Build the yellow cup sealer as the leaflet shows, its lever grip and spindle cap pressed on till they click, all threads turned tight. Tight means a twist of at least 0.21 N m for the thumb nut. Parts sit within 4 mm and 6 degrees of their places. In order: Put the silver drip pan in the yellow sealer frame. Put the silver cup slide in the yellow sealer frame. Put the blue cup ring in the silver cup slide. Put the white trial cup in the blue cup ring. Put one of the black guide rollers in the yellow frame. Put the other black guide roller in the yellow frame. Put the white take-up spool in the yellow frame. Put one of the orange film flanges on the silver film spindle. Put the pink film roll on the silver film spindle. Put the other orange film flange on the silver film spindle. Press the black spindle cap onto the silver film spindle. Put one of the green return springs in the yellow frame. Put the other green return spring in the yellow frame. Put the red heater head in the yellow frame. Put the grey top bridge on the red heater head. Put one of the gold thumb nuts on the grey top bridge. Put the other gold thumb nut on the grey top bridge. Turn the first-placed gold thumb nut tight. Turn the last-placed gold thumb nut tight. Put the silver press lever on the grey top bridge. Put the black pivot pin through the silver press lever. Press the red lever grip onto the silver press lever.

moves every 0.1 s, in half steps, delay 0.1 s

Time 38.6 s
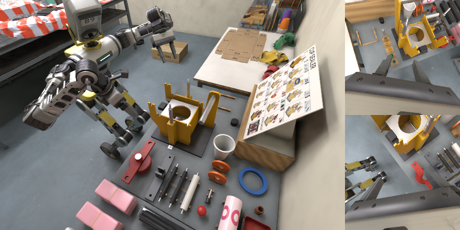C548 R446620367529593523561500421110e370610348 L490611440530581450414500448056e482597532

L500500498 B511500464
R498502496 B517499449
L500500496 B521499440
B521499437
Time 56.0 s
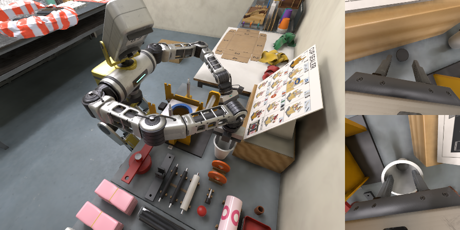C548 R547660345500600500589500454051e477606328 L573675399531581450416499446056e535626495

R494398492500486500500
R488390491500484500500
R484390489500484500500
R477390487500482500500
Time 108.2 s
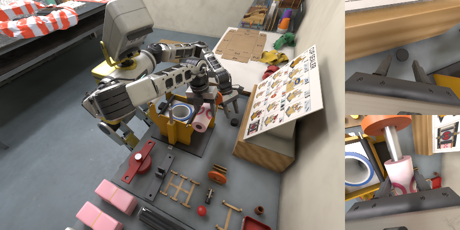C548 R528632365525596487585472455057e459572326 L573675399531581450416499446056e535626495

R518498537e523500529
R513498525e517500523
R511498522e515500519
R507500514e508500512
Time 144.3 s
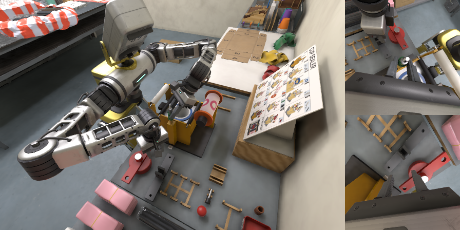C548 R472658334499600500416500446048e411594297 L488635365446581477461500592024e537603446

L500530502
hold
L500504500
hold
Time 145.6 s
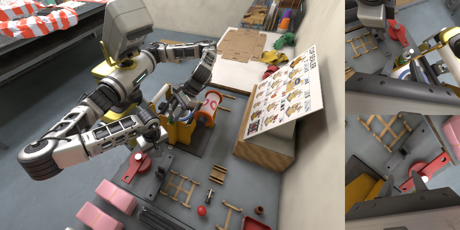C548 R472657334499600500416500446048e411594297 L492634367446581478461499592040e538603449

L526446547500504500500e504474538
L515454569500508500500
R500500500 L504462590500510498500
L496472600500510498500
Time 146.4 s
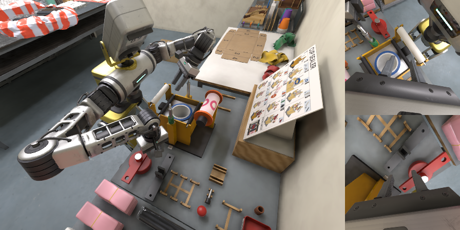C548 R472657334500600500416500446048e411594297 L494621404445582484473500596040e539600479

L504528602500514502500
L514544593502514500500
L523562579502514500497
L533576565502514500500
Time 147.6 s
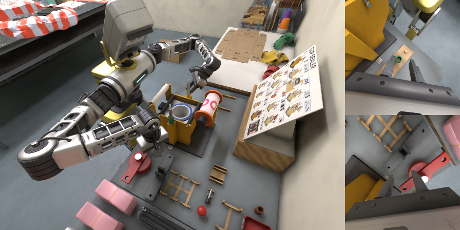C548 R472658334500600500416500446048e411594297 L513663437441581497495500600037e528621508

L502504500
hold
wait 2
B499500500
B490500500
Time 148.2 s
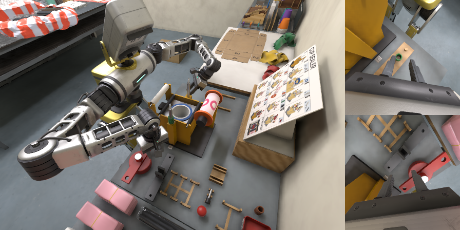C548 R472658334499600500416500446048e411594297 L513664437441581497495500600037e528621508

B476500501
B464500502
B463500503
B473500502
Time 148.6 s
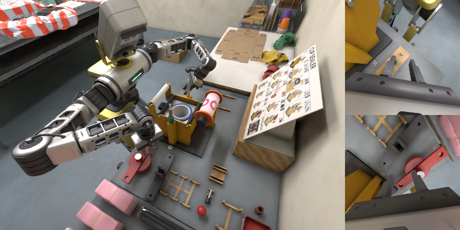C548 R463657339499600500416500446048e400594303 L503664442441581497495500600037e517621515

B488500501
hold
hold
hold
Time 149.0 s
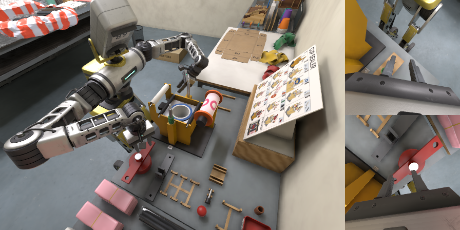C548 R459658341500600500416500446048e398594304 L499664445441581497495500600037e514621516

hold
hold
R500498500 L500498500
R500490500e500490500 L500490500e500490500
R500476500e500476500 L500476500e500476500
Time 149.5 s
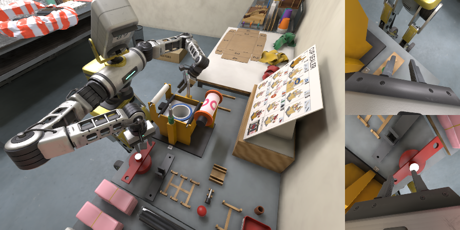C548 R459657341499600500416500446048e398593304 L499663445441581497495500600037e514621516

R500462500e500462500 L500462500e500462500
R500452500e500456500 L500452500e500456500
R500446500e498452500 L500446500e500452500
R500448500e498454500 L500450500e500454500
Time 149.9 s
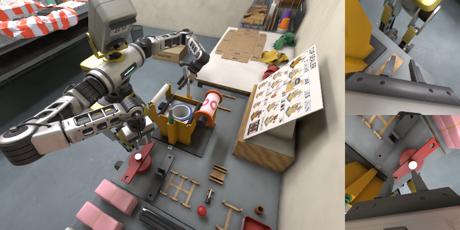C548 R459648341499600500416500446048e398584304 L499654445442581497495500600037e514611516

R500456500e500456500 L500456500e500456500
R500458500e500456500 L500458500e500456500
R500458500e500456500 L500456500e500456500
R500458500e500456500 L500458500e500456500
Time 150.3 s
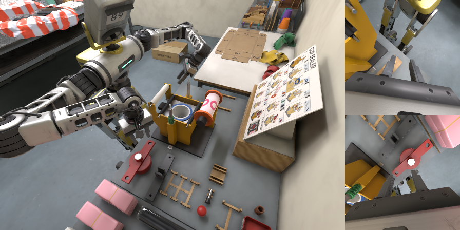C548 R459638341500600500416500446048e398575305 L499644445441581497495500600037e514602516

R500456500e500456500 L500458500e500456500
R500458500e500456500 L500458500e500458500
R500466500e502460500 L500466500e500460500
R500480500e502472500 L500480500e500472500
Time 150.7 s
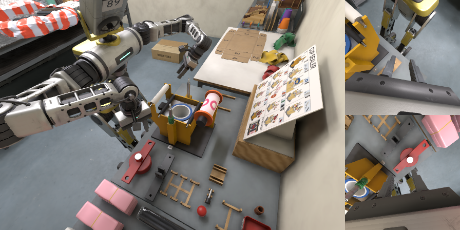C548 R459630341499600500416500446048e398567305 L499636445441581497495500600037e514595516

L500494500
R500500500
hold
hold
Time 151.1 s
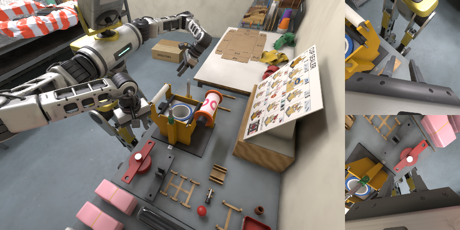C548 R459628341499600500416500446048e398564304 L499634445441581497495500600037e514591516

hold
R496514498500492500500 L510516496
R492532496500484500500 L520536489
R488556493500476500500e492536490 L527558483
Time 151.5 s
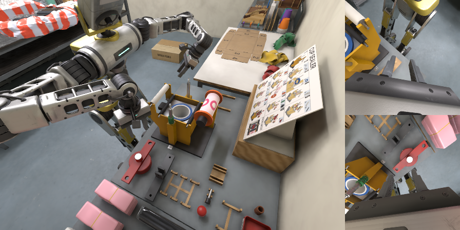C548 R458631341499600500419499441048e397566304 L501638444441581497495500600037e515593515

R484572491500468500500e488546489 L535572479
R480584489500464500500e486552491 L539578476
R480588489500464498500e480552493 L539580476
R478586489500464498500e482550497 L539580476
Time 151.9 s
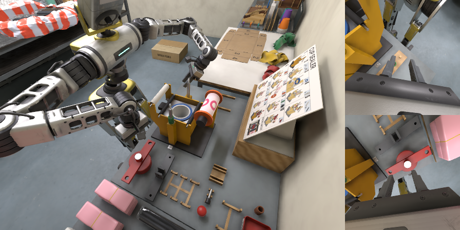C548 R454648338500600500436500423048e394576302 L509654439441581497495500600037e518599508

R480580489500466500500e490540498 L537576478
R486562491500474500500e492526498 L533562481
R490542494500480500500e498518500 L523546487
R496520496e498512500 L512524494
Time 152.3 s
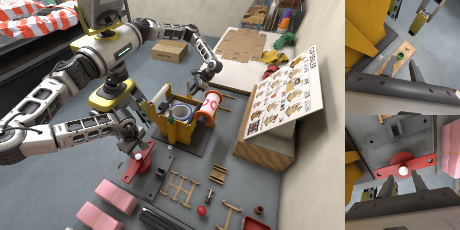C548 R451662337500600500454500411048e393583302 L516667435441581497495500600037e520604500

R498506498
hold
hold
hold
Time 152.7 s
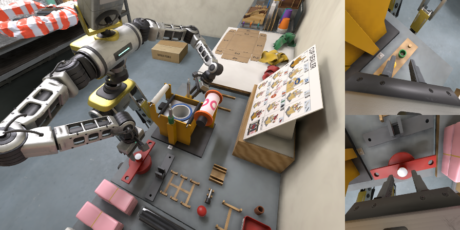C548 R451663336500600500455500411048e392584302 L516668435441581497495500600037e520605500

hold
L500500500
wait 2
L488516499
L476532499
L470540499
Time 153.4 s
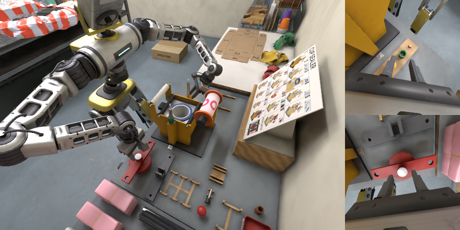C548 R451663336500600500454500411048e392583302 L514672434441581497495500600037e519606500

L472538499
L476534499
L482524499
L490514500
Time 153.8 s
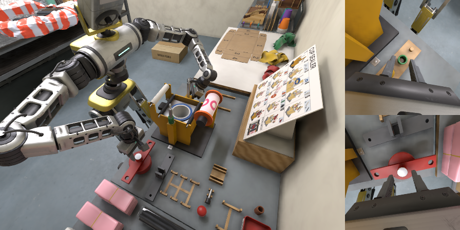C548 R451663336500600500454500411048e392583302 L509679434441581497495500600037e518610500

hold
L500500500
L500498500500500500463
hold
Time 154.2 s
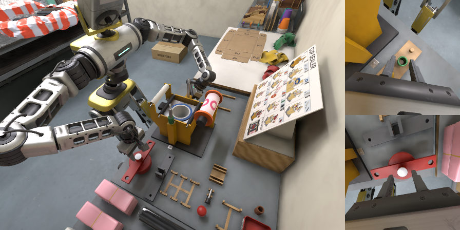C548 R451663336500600500454500411048e392583302 L508679434441581497495500600035e518610500

hold
hold
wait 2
L502476500
L502450500
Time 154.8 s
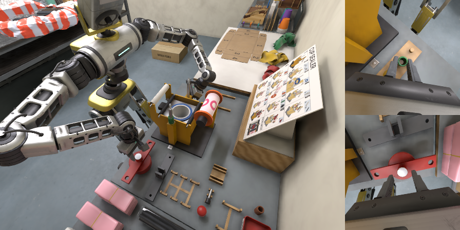C548 R451663336500600500454500411048e392583302 L508677434441581497495500600024e518609500

L500426498
L498412498e506462512
L500400494500496502500e506458512
L500396490500494502500e506460508
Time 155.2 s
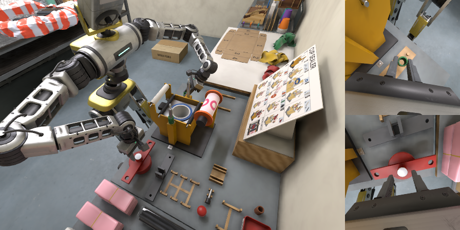C548 R451663336500600500454500411048e392583302 L508659434442581496493500600024e519602503

L499396486500494500500e506464504
L499396482500492500500e508466496
L501398480500492502500e510464490
L501398478500494502500
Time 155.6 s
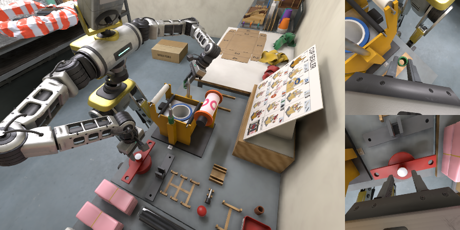C548 R451663336500600500454500411048e392583302 L508637430442581493488500599024e521594503

L501398472500494500500
L500400464500494500500
L502408452500494500500
Re498500500 L504420442500494502500e518462443
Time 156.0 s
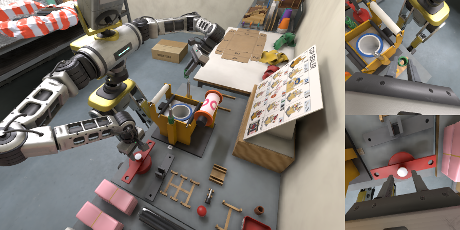C548 R451663336500600500454500411048e392583302 L509616423442581491484500599024e524587496

L503440438500494502500
L503462440500494500500
L504486450500494500500
L504502462500494500500
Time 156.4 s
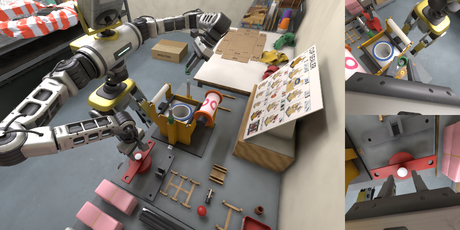C548 R451663336500600500454500411048e392583302 L510607411442581489480499598024e526582487

L503506480
hold
L500500500
hold
hold
